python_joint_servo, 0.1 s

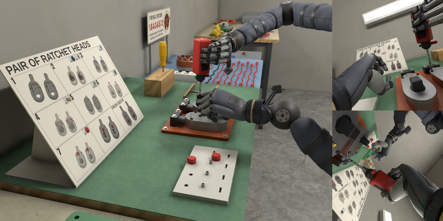R joints 93 50 -107 108 28 24 -36, 552 -20 206, 76 65 -1, -65 76 -4, 36, tips 14 20 124, 20 70 125, 3 70 125, -12 70 122, -28 87 110. L joints -7 10 -14 132 -9 -38 36, 513 128 85, 72 -33 -61, -69 -18 -71, 5, tips 18 -32 107, 18 -62 108, 7 -43 74, -10 -40 66, -21 -39 60. Torso joints 681. Base. Camera 366 967 422, 27 -89 -37, -96 -29 0
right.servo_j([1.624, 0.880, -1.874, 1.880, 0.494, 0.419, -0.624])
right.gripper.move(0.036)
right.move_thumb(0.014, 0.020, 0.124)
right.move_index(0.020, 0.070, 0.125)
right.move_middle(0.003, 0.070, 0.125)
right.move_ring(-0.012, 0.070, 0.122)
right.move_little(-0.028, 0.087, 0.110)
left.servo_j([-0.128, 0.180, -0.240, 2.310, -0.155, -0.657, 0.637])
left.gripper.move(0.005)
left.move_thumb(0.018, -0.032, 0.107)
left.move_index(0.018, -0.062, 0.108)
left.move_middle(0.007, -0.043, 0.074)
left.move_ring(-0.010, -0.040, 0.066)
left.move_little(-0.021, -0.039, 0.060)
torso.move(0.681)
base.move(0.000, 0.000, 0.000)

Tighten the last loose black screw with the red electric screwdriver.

right.servo_j([1.629, 0.889, -1.872, 1.892, 0.497, 0.390, -0.621])
right.gripper.move(0.021)
right.move_thumb(0.016, 0.063, 0.107)
right.move_index(0.020, 0.046, 0.117)
right.move_middle(0.004, 0.059, 0.121)
right.move_ring(-0.012, 0.064, 0.121)
right.move_little(-0.028, 0.088, 0.110)
left.servo_j([-0.125, 0.179, -0.241, 2.309, -0.156, -0.660, 0.636])
left.move_index(0.018, -0.061, 0.108)
